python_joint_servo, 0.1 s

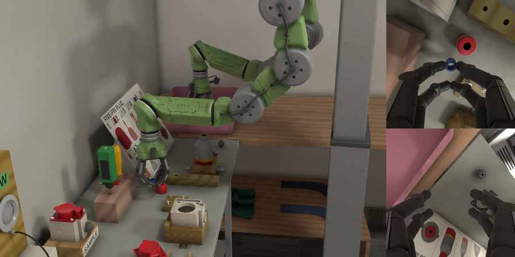R joints 12 -13 41 78 131 133 -21, 451 -276 909, 0 0 -100, -77 63 0, 63, tips 19 -39 147, 18 40 146, -18 39 147, -18 -40 147. L joints 2 -12 46 57 36 -111 65, 477 210 846, 0 0 -100, -86 -52 0, 14, tips 18 15 146, 18 -15 146, -18 -6 143, -18 7 143. Torso joints 826. Base. Camera -68 1493 1582, 28 -89 -37, -96 -28 -4
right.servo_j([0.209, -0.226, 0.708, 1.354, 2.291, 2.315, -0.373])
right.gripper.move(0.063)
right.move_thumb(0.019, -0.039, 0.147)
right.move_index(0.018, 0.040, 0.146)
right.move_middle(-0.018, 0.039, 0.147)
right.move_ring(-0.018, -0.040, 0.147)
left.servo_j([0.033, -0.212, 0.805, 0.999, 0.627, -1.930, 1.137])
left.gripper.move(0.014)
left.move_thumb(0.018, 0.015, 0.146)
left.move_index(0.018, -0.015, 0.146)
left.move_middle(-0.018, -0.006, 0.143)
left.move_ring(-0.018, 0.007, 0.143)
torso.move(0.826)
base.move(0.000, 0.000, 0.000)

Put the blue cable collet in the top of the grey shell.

right.servo_j([0.209, -0.224, 0.708, 1.352, 2.291, 2.315, -0.373])
right.move_index(0.018, 0.039, 0.146)
right.move_middle(-0.018, 0.040, 0.146)
left.servo_j([-0.071, -0.332, 0.935, 1.064, 0.690, -2.047, 1.303])
left.gripper.move(0.000)
left.move_thumb(0.018, 0.007, 0.143)
left.move_index(0.018, -0.002, 0.141)
left.move_middle(-0.018, -0.003, 0.142)
left.move_ring(-0.018, 0.003, 0.141)
